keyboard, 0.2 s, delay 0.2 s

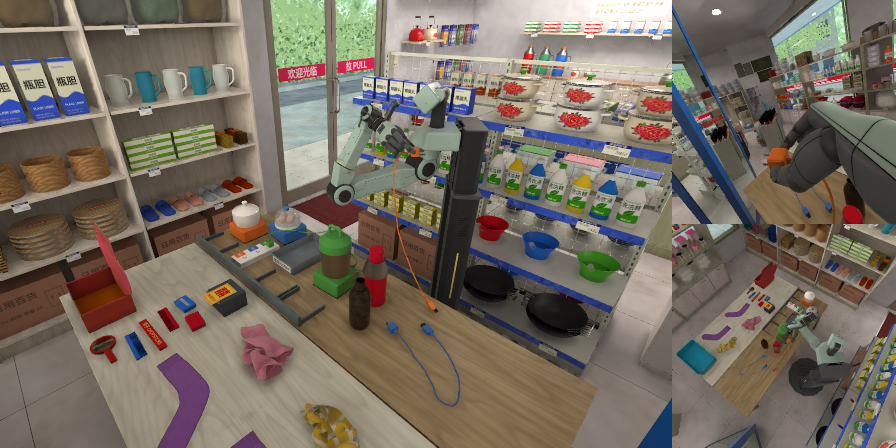R 271 423 1281, 74 53 -42, -36 -22 -91, 15, tips 19 32 149, 21 78 150, 8 54 75, -13 52 67. Base. Camera 1043, -1 49 87, 100 1 0

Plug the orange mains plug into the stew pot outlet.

> a32 f7 w33 i1 e4 l1 x14
